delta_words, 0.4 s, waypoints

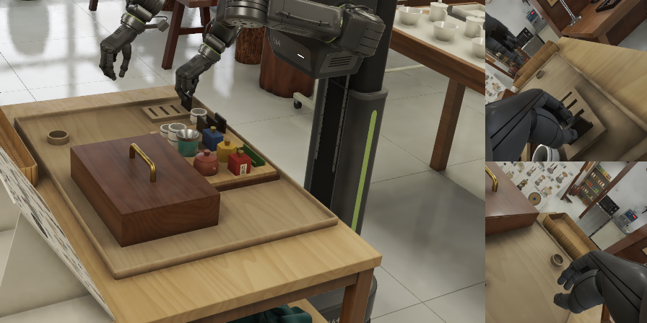R -254 665 1703, 0 100 -1, -76 0 -65, 13, tips 12 26 105, 20 52 106, 5 52 105, -8 33 55, -17 33 50. L -86 758 1828, 0 100 0, 87 0 49, 3, tips 13 -31 105, 21 -46 105, 6 -46 106, -8 -33 52, -18 -33 47. Base. Camera 1614, 4 46 89, 100 -9 0

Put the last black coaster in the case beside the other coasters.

R right 0 tipaway 0 close 1t500500500i500500500m500500500r500500500l500500500 L right 1 up 20 near 6 close 3t501490497i499505498m500505498r500499497l501499497 B500500500
